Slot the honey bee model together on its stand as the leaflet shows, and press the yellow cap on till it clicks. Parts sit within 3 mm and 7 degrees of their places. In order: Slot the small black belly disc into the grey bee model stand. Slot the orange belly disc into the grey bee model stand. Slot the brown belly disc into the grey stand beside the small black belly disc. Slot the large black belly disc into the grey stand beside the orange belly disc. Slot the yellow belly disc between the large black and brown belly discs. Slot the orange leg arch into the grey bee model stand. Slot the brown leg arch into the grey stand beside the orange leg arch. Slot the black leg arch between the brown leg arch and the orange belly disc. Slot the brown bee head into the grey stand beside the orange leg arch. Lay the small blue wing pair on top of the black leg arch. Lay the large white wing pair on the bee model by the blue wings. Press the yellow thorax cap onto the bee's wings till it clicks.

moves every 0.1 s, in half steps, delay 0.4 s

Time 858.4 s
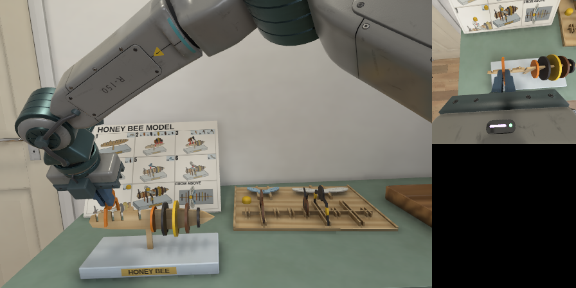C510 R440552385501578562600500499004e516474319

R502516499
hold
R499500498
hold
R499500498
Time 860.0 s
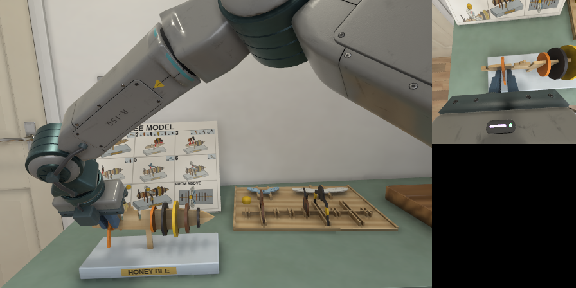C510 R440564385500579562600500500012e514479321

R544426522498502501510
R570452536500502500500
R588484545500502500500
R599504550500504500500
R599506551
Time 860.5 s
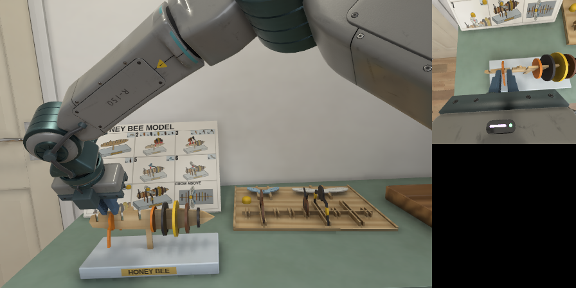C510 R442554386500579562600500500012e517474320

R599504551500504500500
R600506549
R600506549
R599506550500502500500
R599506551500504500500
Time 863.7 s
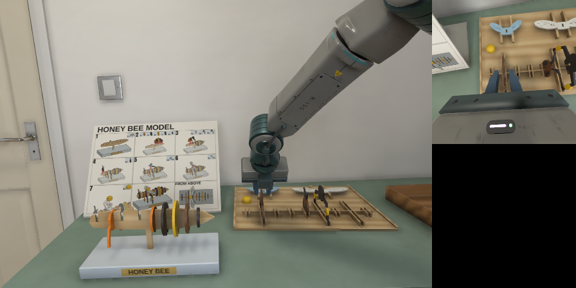C510 R528569429507579561600499490022e562472333

hold
R499500498500498500478
hold
R500498500500500500500
hold
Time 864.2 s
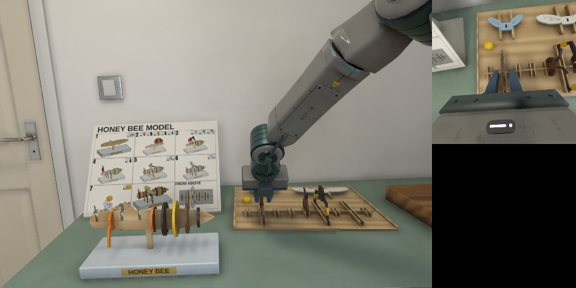C510 R529573430507579561600499490022e561474334

R501496502
R503476501
R502452499
R501428497
R497416497
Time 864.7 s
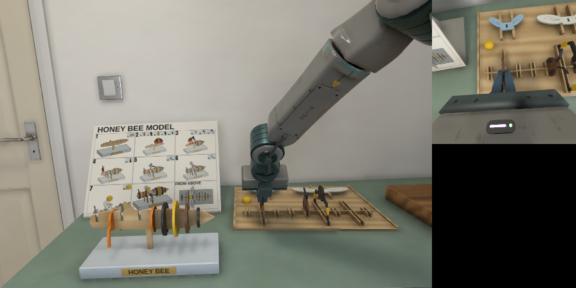C510 R528573429506579561600499491004e561473334

R482406492
R463404481
R437418467498498501500
R419438457498496501500
R408460452500496500500
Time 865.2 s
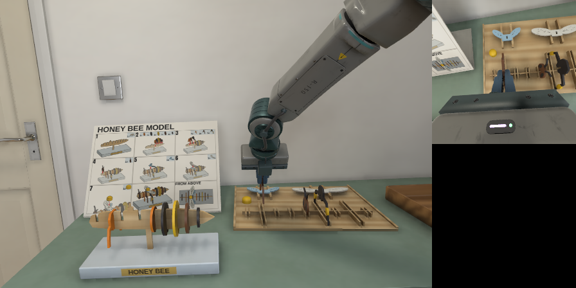C510 R528557429506578562600499491004e564467330

R403476448
R400488447500498500500
R400494447500496500500
R402498446
R402500446500498500500
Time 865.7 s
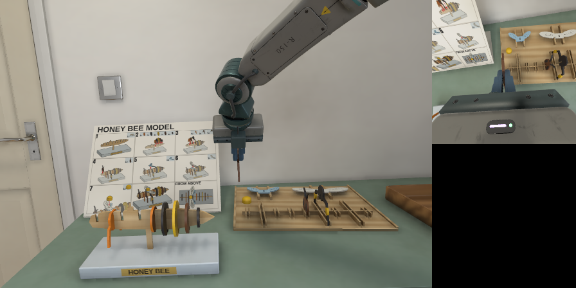C510 R509539419505579562600500493004e559459322

R403502448500498500500
R403502448500496500500
R400500447
R399500445501496502500
R397502444e445522501
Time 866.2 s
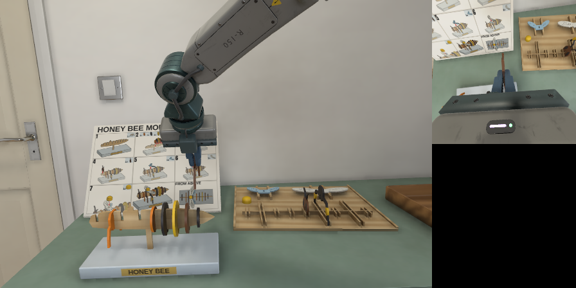C510 R482538405503579562600500495004e545459319

R402508446500496500500e443528501
R421532456
R442554470500498500500
R471556485
R492544495
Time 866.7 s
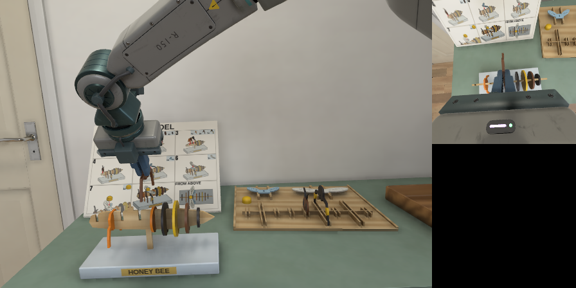C510 R456538390501578562600500498004e531463318

R502524499
hold
hold
hold
hold
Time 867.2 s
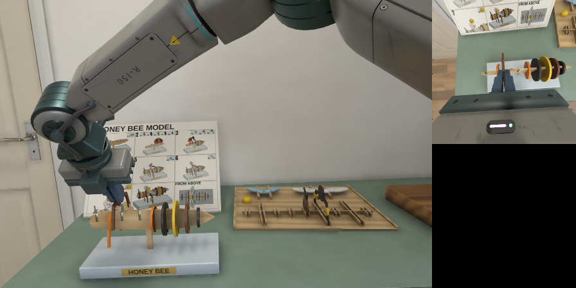C510 R445550385500579562600500499004e520470319

R500500500
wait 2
R500512500
R500526500
R500532500
R500530500
R500530500
R500528500
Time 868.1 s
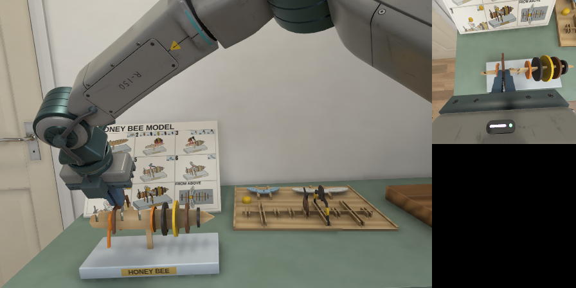C510 R445552385500579562600500499004e520471319

R500518500
hold
hold
hold
hold
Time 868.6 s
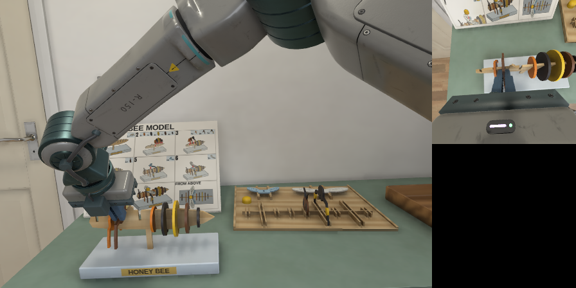C510 R445560385500579562600500500004e518474321

hold
R504504499
R506510500
R504516501
R504518501
R504512501
R504506501500502500514
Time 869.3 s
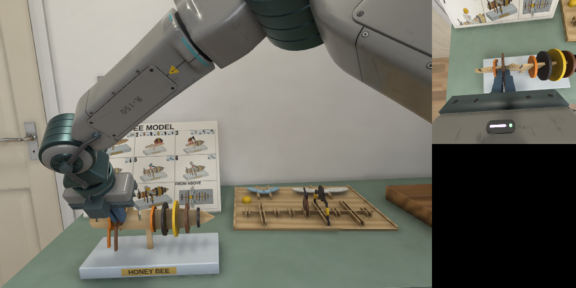C510 R445561385500579562600500500004e518474321

R504502501500502500509
hold
hold
R500496500
R500474500
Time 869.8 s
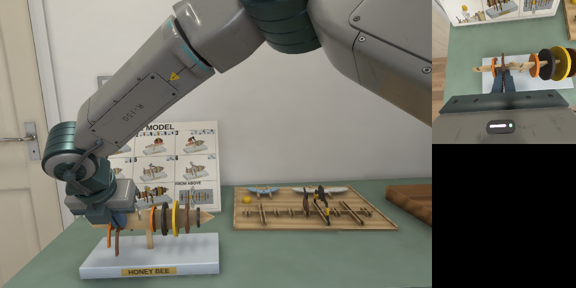C510 R446564385500578562600500500016e517475322

R502448499
R522430507
R548432517
R578454527
R594478532500502500509
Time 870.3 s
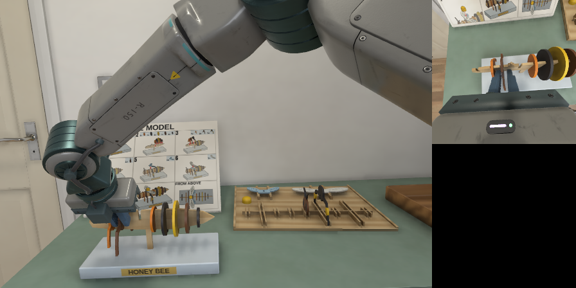C510 R446562385500579562600500499013e518475321

R600494534
R601500534500502500500
R601504534
R602504536498504501500
R602504536
